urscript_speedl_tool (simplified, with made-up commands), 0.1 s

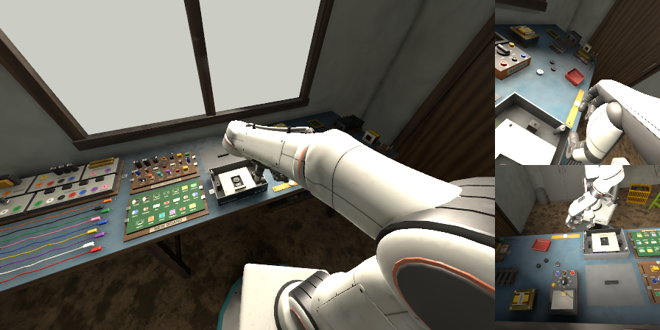R 98 528 439, 0 100 1, 93 -1 37, 32, tips 21 29 161, 22 104 161, 9 62 105, -14 57 90, -31 57 82. Base. Head 4 45. Camera 606, 0 71 70, 100 0 0

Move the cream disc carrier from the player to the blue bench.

speedl(in_tool([0.020, -0.225, 0.004, 0.00, 0.00, 0.00]), a=5)
rq_move(195)
set_thumb([0.000, 0.000, 0.000])
set_index([0.000, 0.000, 0.000])
set_middle([0.000, 0.000, 0.011])
set_ring([0.000, 0.001, 0.011])
set_little([-0.001, -0.007, 0.011])
set_base([0.000, 0.000, 0.00])
set_head([0.00, 0.00])
